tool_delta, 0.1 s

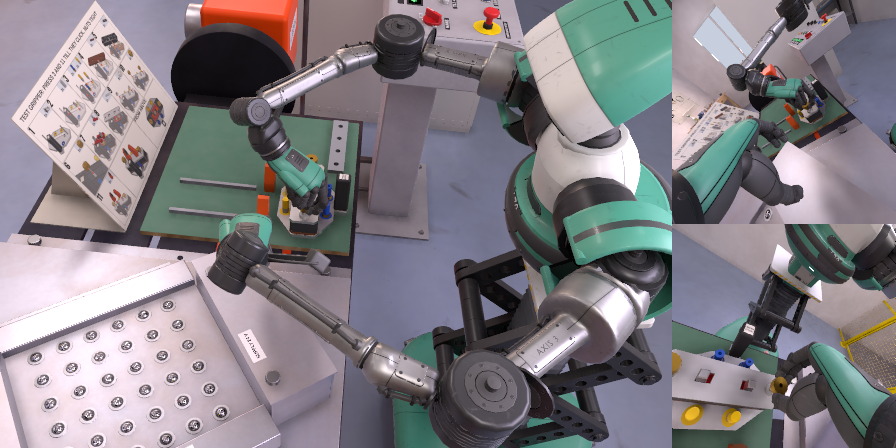R 3 851 848, 0 100 1, 93 1 -37, 17, tips 15 29 124, 24 62 126, 6 60 126, -10 43 56, -22 41 51. L -67 773 637, -1 98 21, 2 21 -98, 67, tips 15 -6 125, 24 -88 126, 6 -88 125, -10 -40 66, -21 -39 59. Base. Camera 951, 5 73 68, 100 -7 0

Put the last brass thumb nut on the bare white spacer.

R500500505500500500485t502513497i499492497m500495498r500500500l501499501 L500500500500500500501t500500500i500500500m500500500r500500500l500500499 B500500500
